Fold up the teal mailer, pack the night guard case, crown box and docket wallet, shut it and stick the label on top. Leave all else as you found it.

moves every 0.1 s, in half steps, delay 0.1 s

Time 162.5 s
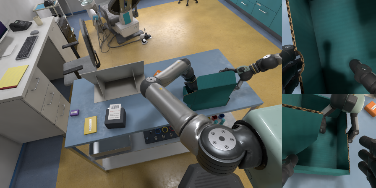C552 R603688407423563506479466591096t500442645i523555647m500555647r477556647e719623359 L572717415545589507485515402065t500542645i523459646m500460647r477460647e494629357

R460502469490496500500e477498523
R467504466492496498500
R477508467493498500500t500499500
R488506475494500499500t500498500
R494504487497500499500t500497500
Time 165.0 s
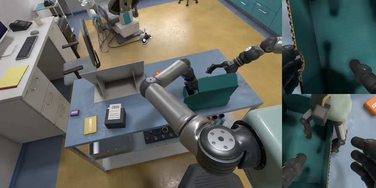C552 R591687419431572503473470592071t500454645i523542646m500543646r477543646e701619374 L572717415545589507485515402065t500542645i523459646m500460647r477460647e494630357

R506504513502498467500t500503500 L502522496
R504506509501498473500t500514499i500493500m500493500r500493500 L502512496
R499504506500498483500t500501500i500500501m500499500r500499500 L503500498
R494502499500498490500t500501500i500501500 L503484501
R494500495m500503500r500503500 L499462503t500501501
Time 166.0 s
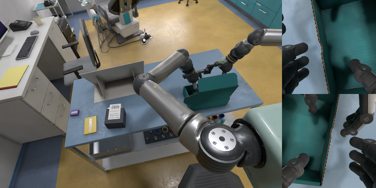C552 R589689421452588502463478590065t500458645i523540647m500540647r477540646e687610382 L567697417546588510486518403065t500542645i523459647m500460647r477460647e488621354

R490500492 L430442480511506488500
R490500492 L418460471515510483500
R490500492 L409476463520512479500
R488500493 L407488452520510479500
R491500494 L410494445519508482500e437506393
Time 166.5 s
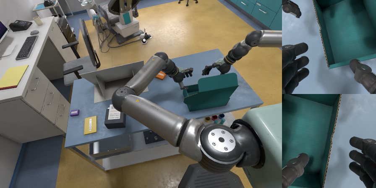C552 R586690420452588502463478590065t500458645i523540647m500540647r477541646e685611382 L545685410559579518482534408065t500542645i523459647m500460647r477460647e469618335

R491502494 L413496440519508485500
R494502495 L431498448517508489500
L463500470510504493500
hold
hold
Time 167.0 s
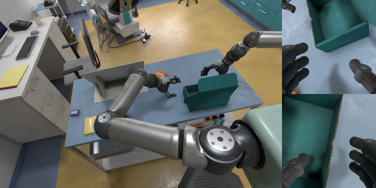C552 R584690419453588502463478590065t500458645i523540647m500540647r477541646e683611383 L528684398568569525482549414065t500542645i523459647m500460647r477460647e456619310

hold
hold
hold
R501494494 L502498496
hold
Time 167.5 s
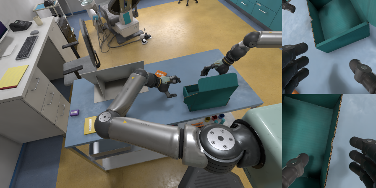C552 R584690419452588502463478590065t500458645i523540647m500540647r477541646e683611383 L528684399568569524482548414065t500542645i523459647m500460647r477460647e456619310

R503498498 L503500498
hold
hold
R499500496 L502498496
R487512495 L505504482503496498500t500504500i500497500m500496500r500496500
R475526495 L506510467507492495500t500507500i500493500m500492500r500492500
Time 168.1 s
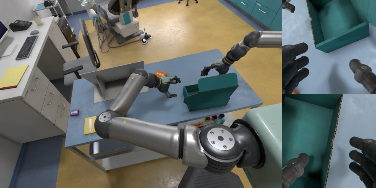C552 R584690419452588502463478590065t500458645i523540647m500540647r477541646e684611383 L529684399568569524482548414065t500542645i523459647m500460647r477460647e456619310

R481544496e473520511 L508510458504488492500t500510500i500490500m500489500r500489500
R495560496e481526508 L511508456500484490500t500512500i500489500m500488500r500488500
R503566498 L514508457498484489500t500510500i500491500m500491500r500491500
R505564497 L514508457497486488500
R505560489 L514508457497484488500
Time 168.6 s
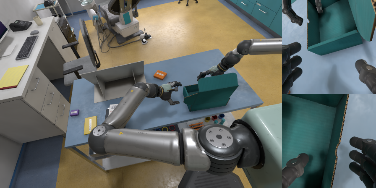C552 R580701419453588502463478590065t500458645i523540647m500540647r477541646e679617384 L530687390570564533494551414086t500552645i523449647m500448647r477448647e453620296

R503548483 L510508462496486491500
R503534483 L506504474498492494500
R503524491
R505520497
R503520498
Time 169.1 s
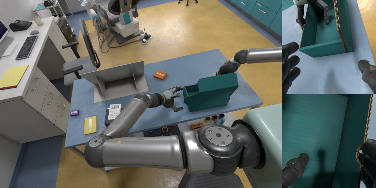C552 R580715416452588502463478590065t500458645i523541646m500540647r477541646e678625384 L533688381571559539508548413094t500557645i523445647m500445647r477445647e452620287

R503528498
R504534499
R504534499t500498501
R504534499t500497502i500499500
hold
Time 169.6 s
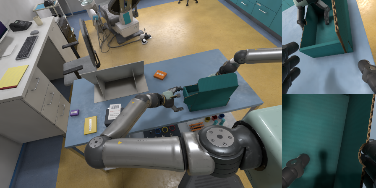C552 R580716416452588500463480591063t500460643i523541646m500540647r477541646e677626384 L533688381571559539508548413094t500557645i523445647m500445647r477445647e452620288

R504532499507500500500t500496503i500498500
hold
Rt500496503i500499500
Rt500496503 L502498503
L503500505
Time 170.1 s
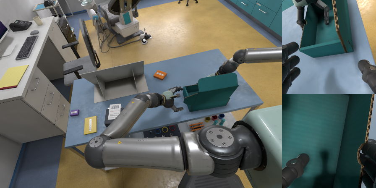C552 R580716416453588499463481591064t500459644i523541646m500540647r477541646e676625384 L533688381571559539508548413094t500557645i523445647m500445647r477445647e452620288

Rt500495503
L502500503
hold
hold
Rt500495502 L529498504
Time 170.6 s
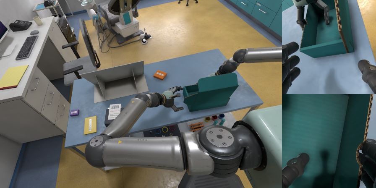C552 R580715416453588499463482591064t500459645i523541646m500540647r477541646e676625384 L533689381571559539508548413094t500557645i523445647m500445647r477445647e452620289

L554498509
L548498521
Rt500494501 L526494531498500501500
L510494539496500501500
L502496545494502499500
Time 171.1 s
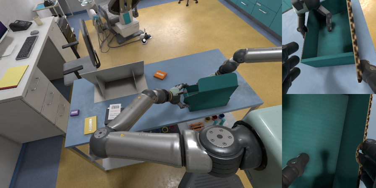C552 R580715416453588499463482591065t500458646i523541646m500540647r477541646e676625384 L542688386571560538507547412095t500557645i523445647m500445647r477445647e453622296

R504536495 L501500548494502499500
L508504548493502500500e513502554
Re503514498 L520504547493504500500
Rt500494501 L530500540493504500500t500495501
L539496529490504500500
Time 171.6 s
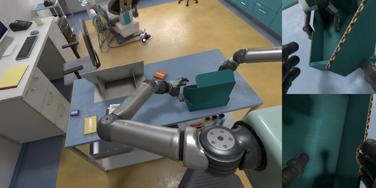C552 R580715416453588499463481591065t500458645i523541646m500540647r477541646e676625384 L544688397572562531505541409099t500561644i523445647m500445647r477445647e456624310

L547494519490504500500t500493501
Rt500494501 L549494508492502498500
L551494497492502498500t500492501
L549500486492502498500
L544504480492504498500
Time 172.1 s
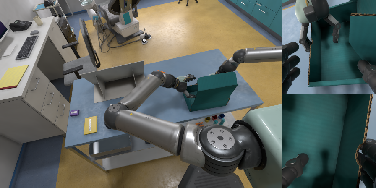C552 R580716416453588499463482591065t500458644i523541646m500540647r477541646e676624384 L556688400574564523501533406093t500555645i523445647m500445647r477445647e461625322

L538508474492504498500
L528508476493502497500t500501500
Rt500494502 L517506486t500503500
L508502494497500499500t500504500
Lt500504500
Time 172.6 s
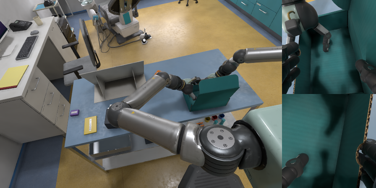C552 R580716416453588499463481591065t500458644i523541646m500540647r477541646e676624384 L563689395575564518499527404090t500553646i523445647m500445647r477445647e463626325

Lt500505499
Lt500505499
Lt500506499
hold
Lt500505499
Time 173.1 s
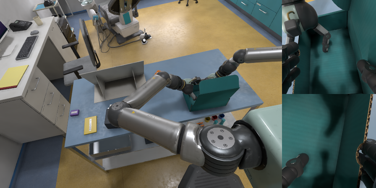C552 R580716416453588499463481591065t500458645i523541646m500540647r477541646e676624384 L563689395575564517499527404093t500555645i523445647m500445647r477445647e463626325

Lt500505499
Lt500505499
L499500503t500505499
L498498518503500501500t500505499
L495494539506498501500t500505499
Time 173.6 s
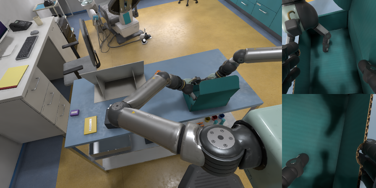C552 R580716416453588499463481591065t500458645i523541646m500540647r477541646e676624384 L563689395575564517499527404095t500558645i523445647m500445647r477445647e463626325

L496492554506496501500
L498490562507498503500e519494535
L499488566508502504500t500501500e524486542
Rt500494502 L496484565507504507500t500499501e526482542
L486486551508510516500t500497501
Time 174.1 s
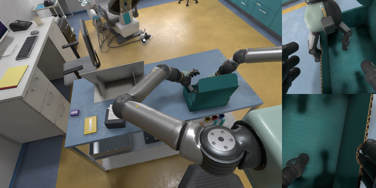C552 R580716416453588499463481591065t500458645i523541646m500540647r477541646e676625384 L562687411573565522499533406099t500561644i523445647m500445647r477445647e467625332

L476486533510516522500t500496501
R504530495 L471486525510520525500
R504524495 L471486522508522526500
R505512497 L471484522510520525500
R503500498 L473486521510518525500
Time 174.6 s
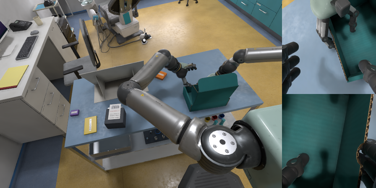C552 R580715416453588499463481591065t500459645i523541646m500540647r477541646e676624384 L554683420562577517475539411095t500558645i523445647m500445647r477445647e474616342

R503482501 L485492510506512515500
R504460502 L497494499
R505434507t500501499e510464500
R506416508t500504499e508452502
R508404512e509450499
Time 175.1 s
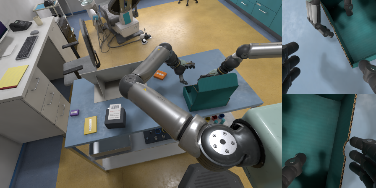C552 R581705418453588502463478590069t500454646i523541646m500540647r477541646e679620384 L551682422556581515466540415095t500558645i523445647m500445647r477445647e476611344

R511408512t500503499e508454497
R507442507e502470499
Re497490502
L502500499
hold
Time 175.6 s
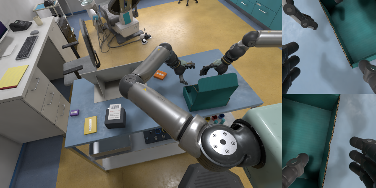C552 R583690420452588502463478590065t500458645i523541646m500540647r477541646e682610383 L551682422556581515466539415095t500558645i523445647m500445647r477445647e476611345

hold
hold
R502500499 L499498496
L501498494
L501498494
hold
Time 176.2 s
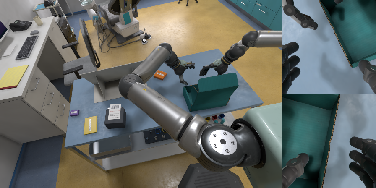C552 R583690420453588502463478590065t500458645i523541646m500540647r477541646e682610383 L551682422556581515466539415095t500558645i523445647m500445647r477445647e476611344

hold
hold
Lt500502500i500498500m500498500r500498500
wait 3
B501501499
B507507489
B518517472
B529526456
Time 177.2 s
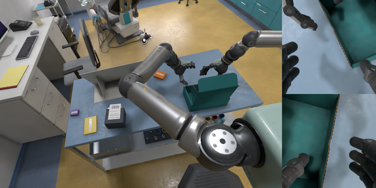C552 R583690420452588502463478590065t500458645i523541646m500540647r477541646e682610383 L551682422556581515466539415098t500559645i523443647m500443647r477443647e476611347

B535531448
B535531448
B530527456
L503492491501500502500 B519517471
hold
